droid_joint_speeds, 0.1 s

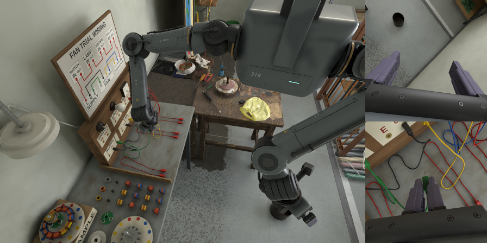R joints 55 80 -103 104 -69 -36 45, 203 -575 139, -22 -45 -87, -95 30 8, 12. L joints 120 -5 -140 89 -75 41 123, 457 153 387, -22 48 -85, 67 71 22, 94. Torso joints 608. Camera 771 -65 1040, -59 -28 -76, -39 92 -4

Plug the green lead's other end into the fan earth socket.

[0.30, -0.36, -0.62, -0.41, 0.00, -0.55, -0.96, 1.00, 0.01, 0.00, 0.00, 0.00, 0.00, 0.01, -0.01, 0.00, -0.003]
